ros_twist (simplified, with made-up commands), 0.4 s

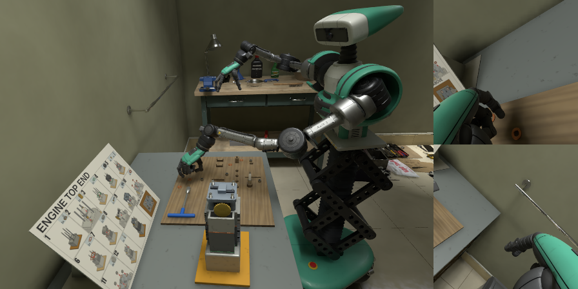R 508 -245 321, 0 1 -100, 98 17 1, 96, tips 15 -13 123, 23 104 125, 6 106 125, -10 40 66, -22 39 59. L 679 130 39, -1 1 -100, -94 -35 0, 27, tips 17 -22 106, 15 -84 120, 6 -44 74, -10 -40 67, -21 -39 60. Base. Camera 504 1062 646, 5 -89 -44, -100 -4 -4

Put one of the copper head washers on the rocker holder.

right_twist: {linear: {x: 0.000, y: 0.000, z: 0.000}, angular: {x: 0.00, y: 0.00, z: 0.00}}
right_gripper: {position: 0.096}
right_thumb: {thumb_x: 0.000, thumb_y: 0.000, thumb_z: 0.000}
right_index: {index_x: 0.000, index_y: 0.000, index_z: 0.000}
right_middle: {middle_x: 0.000, middle_y: 0.000, middle_z: 0.000}
right_ring: {ring_x: 0.000, ring_y: 0.000, ring_z: 0.000}
right_little: {little_x: 0.000, little_y: 0.000, little_z: 0.000}
left_twist: {linear: {x: 0.000, y: 0.000, z: 0.000}, angular: {x: 0.00, y: 0.00, z: 0.00}}
left_gripper: {position: 0.020}
left_thumb: {thumb_x: -0.001, thumb_y: -0.005, thumb_z: -0.002}
left_index: {index_x: 0.005, index_y: 0.033, index_z: -0.014}
left_middle: {middle_x: 0.000, middle_y: -0.002, middle_z: -0.003}
left_ring: {ring_x: 0.000, ring_y: 0.000, ring_z: 0.000}
left_little: {little_x: 0.000, little_y: 0.000, little_z: 0.000}
cmd_vel: {linear: {x: 0.000, y: 0.000}, angular: {z: 0.000}}
